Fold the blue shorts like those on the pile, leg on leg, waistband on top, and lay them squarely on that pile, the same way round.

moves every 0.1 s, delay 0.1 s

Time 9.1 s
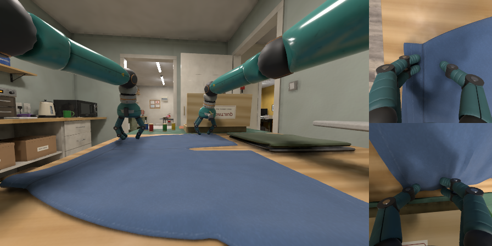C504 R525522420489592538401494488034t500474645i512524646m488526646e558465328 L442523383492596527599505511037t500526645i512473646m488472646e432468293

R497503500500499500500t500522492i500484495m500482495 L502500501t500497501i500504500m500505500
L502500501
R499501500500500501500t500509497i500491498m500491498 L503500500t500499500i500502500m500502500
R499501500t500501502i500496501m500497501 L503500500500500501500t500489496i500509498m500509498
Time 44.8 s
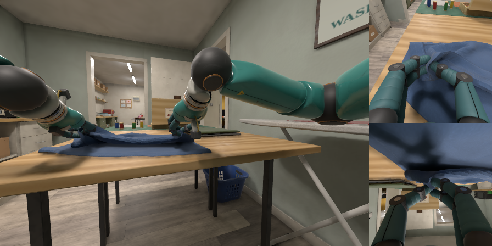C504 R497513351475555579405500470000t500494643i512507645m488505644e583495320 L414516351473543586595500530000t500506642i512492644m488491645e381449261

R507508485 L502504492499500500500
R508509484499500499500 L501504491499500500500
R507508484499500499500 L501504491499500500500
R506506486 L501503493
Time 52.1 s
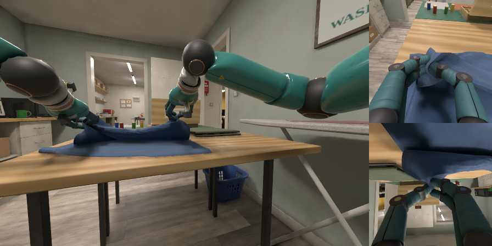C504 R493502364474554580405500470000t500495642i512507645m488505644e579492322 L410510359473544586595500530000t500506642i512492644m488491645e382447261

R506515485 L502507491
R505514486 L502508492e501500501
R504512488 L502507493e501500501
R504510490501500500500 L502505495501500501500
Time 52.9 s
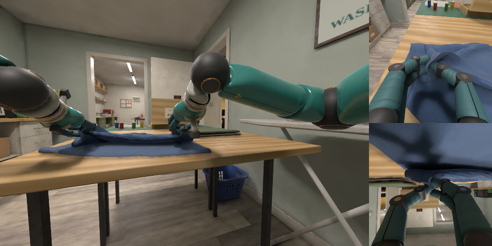C504 R496511356474553581405500470000t500495642i512507645m488505644e583497319 L412515354473542586595500530000t500506642i512492644m488491645e381449261

R501502498
hold
L500500500
hold
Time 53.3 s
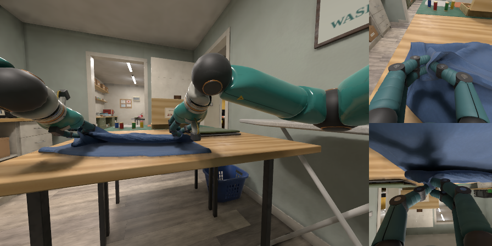C504 R496512355474553581405500470000t500495642i512507645m488505644e583497319 L412515354473542586595500530000t500506642i512492644m488492645e381449261

hold
R501500498 L501500499
R502501495 L501501498
R503501493 L501501498499500500500
R504502492 L500501497
R503501492 L500501497499500499500
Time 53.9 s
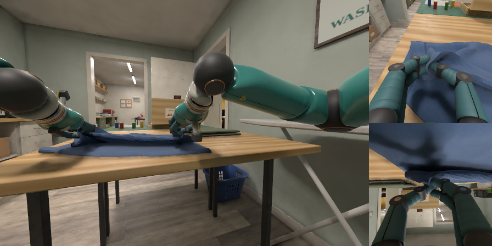C504 R497512353474553581405500470000t500495642i512507645m488505644e584498319 L412515353473543586595500530000t500506642i512492644m488491645e381449261

R502501493 L500501498t500481489m500518492
Rt500513493i500488494m500491496 Lt500488493i500510495m500512495
Rt500499500i500501499m500503501 L500500500t500501500i500499500m500500499
Rt500488502i500510501m500512502 Lt500511503i500491502m500491502
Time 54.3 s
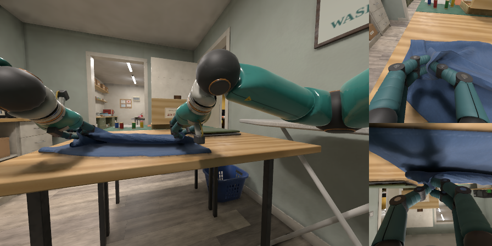C504 R498513351474553581405500470000t500494643i512507645m488506644e584498319 L412516352473544586595500530000t500507642i512492644m488492645e381449261

Rt500485503i500511501m500513503 Lt500513504i500489503m500490502
Rt500486503i500510501m500512502 Lt500513503i500489502m500489502
Rt500494502i500505501m500505501 Lt500506502i500495501m500495501
Ri500501500 Lt500501500i500499500m500499500
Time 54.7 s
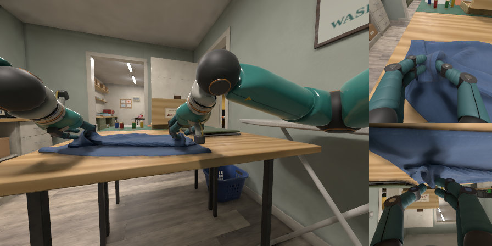C504 R498513351474553581405500470020t500481645i512518646m488518647e584498319 L412516352473544586595500530021t500520645i512482647m488482647e381449261

Rt500496500i500504500m500504500 Lt500503500i500496500m500496500
Ri500504500 Lt500504500
Rm500504500 Lt500504500
hold
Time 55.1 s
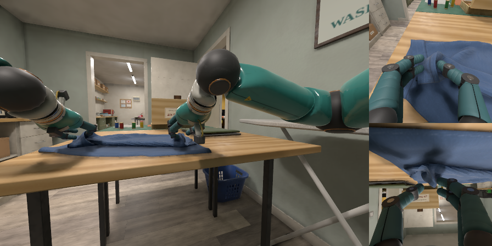C504 R498513351474553581405500470027t500477646i512521646m488521647e584498319 L412516352473544586595500530028t500523646i512478647m488478647e381449261

Rt500496500i500504500m500504500 Lt500503500i500497500m500497500
R501500498499500500500t500495500i500505500m500505500 L501500498499500500500t500505500i500495500m500495500
R502499496498500499500t500496500i500504500m500504500 L502499496498500500500t500503500i500496500m500496500
R502498494496500499500t500496500i500505500m500505500 L502497493496500499500t500505500i500495500m500495500
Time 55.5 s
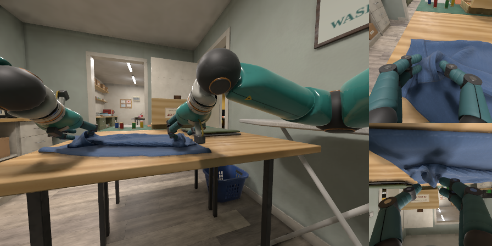C504 R498513350475554580405500470037t500472646i512526647m488526647e584498319 L413516351473545585595500530037t500527646i512474647m488474647e381448261

R503496493495500498500t500497500i500504500 L503496490494500498500t500503500
R504495491493500498500t500496500i500505500m500504500 L505496487493500497500t500505500i500495500m500495500
R504495489492500497500m500503500 L506494486492500497500i500497500m500497500
R505493488491500497500t500496500i500504500m500504500e496489504 L505493485491500497500t500504500i500496500m500496500
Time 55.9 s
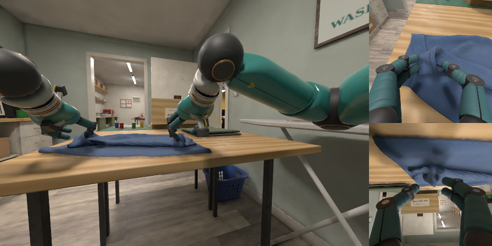C504 R500511346476563574405500470045t500469646i512531647m488530647e583496320 L414514346475555580595500530045t500532646i512469647m488469647e380444257

R504492488490500497500t500496500i500503500m500504500 L504491485490500497500m500497500
R503491490490500497500t500496500i500504500m500504500 L503490486490500497500t500504500i500496500m500496500
R503490491490500497500t500497500m500504500 L502488487490500497500
R503488492490500497500t500496500i500504500m500504500 L501486489490500497500t500504500i500495500m500496500
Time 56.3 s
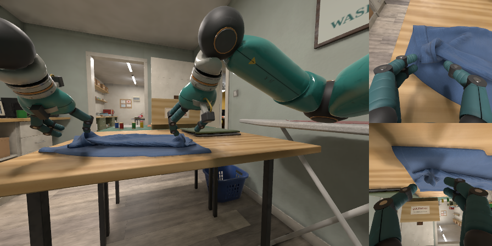C504 R501508341479574564405500469053t500465646i512534647m488534647e581492322 L416510339477567571595500530053t500535646i512466647m488466647e380438252

R502487493491500497500t500496500i500504500m500504500 L500484490490500497500t500503500e498490488
R501486494491500497500t500496500i500504500m500504500e493481506 L499483490490500497500t500504500i500495500m500495500e497493489
R501485495490501496500t500496500i500504500e496475506 L498483491490500497500
R501485496490501497500t500496500i500504500m500504500e497472504 L498482493490500497500t500504500i500496500m500495500e498495492
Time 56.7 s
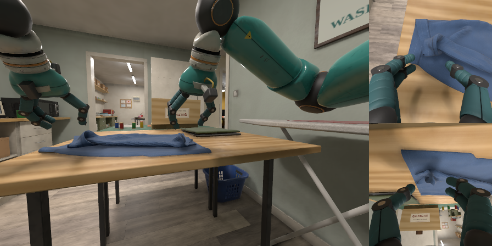C504 R502501337484584551405500470062t500460646i512539647m488539647e578484324 L415502334481579559595500530062t500540646i512461647m488461647e379434247

R500485497491500497500t500496500i500504500m500504500e499473503 L498483493490500497500t500504500i500497500e497500494
R500487498493500498500t500496500i500504500m500504500e499479502 L498486494492500497500t500505500i500496500m500496500
R500490498494500498500t500496500i500504500m500504500e499484501 L498488495494500498500i500496500m500496500
R500493499496500498500t500496500i500504500m500504500e500486500 L499491497496500499500t500504500i500496500m500496500
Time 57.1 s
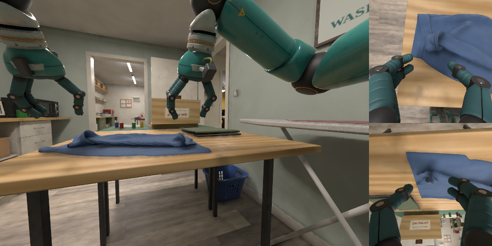C504 R502496336486589543405500470070t500456646i512543647m488543647e578474325 L415496332484585550595500530069t500544646i512458647m488458647e378433245

R500495500497500499500e501491500 L500494498497500499500
Re501496500
R500500500 L499499500
R500499500
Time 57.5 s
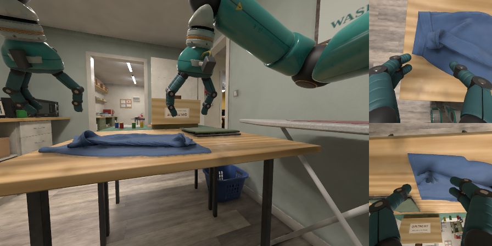C504 R502495336487591540405500470075t500453646i512545647m488545647e578471325 L415495331485587548595500530074t500546646i512455647m488455647e378433245

hold
Rt500499500i500502500m500502500 Lt500502500i500498500m500498500
R498500502 L501501502499500500500
R497500505499500500500t500498500i500503500m500503500e500495500 L501501505t500503500i500497500m500497500
R495501508498501500500i500502500m500502500e499492500 L502501510498501500500
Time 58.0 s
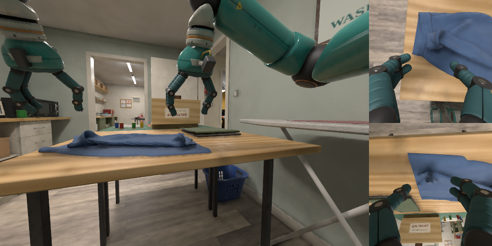C504 R502495336487591540405500470077t500453646i512546647m488546647e577471325 L415495332485587547595500530077t500548646i512454647m488454647e379432246

R493501511497501499500t500497500i500502500m500502500e494492501 L503500513498502499500t500503500i500497500m500497500
R490501514496501499500i500502500m500502500e492491502 L504501517497502499500
R488502517496502499500t500497500i500503500m500503500e491490502 L504502520496502500500t500503500i500496500m500496500
R486501521496502499500e486492503 L505503523496503500500m500497500
